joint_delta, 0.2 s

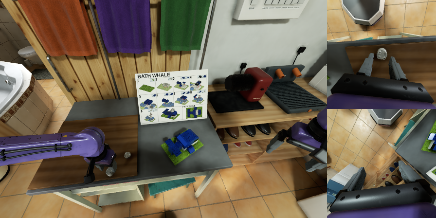R joints 151 95 53 128 43 145 -171, 355 -376 235, -1 0 -100, 50 86 0, 94. L joints 141 69 24 139 -70 -79 80, 344 261 58, -1 0 -100, 5 100 0, 45. Torso joints 755. Base. Camera 139 6 633, 71 5 -70, 7 -100 0

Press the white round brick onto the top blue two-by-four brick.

R500497497497504495504500 L496496503497502503498501
